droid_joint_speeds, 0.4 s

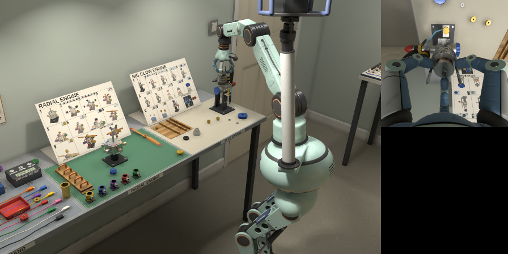R joints 42 38 64 6 71 -85, 455 -410 1029, 1 -1 -100, 75 67 0, 45, tips 0 -31 133, 26 15 132, -26 15 133. Torso joints 268. Base. Camera -341 1642 1871, 38 -79 -48, -90 -44 2

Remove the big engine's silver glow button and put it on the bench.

[0.00, 0.00, 0.00, 0.00, 0.00, 0.00, 0.75, 0.000, 0.016, 0.000, -0.011, -0.005, 0.001, 0.010, -0.005, -0.001, 0.000, 0.000, 0.000, 0.000]
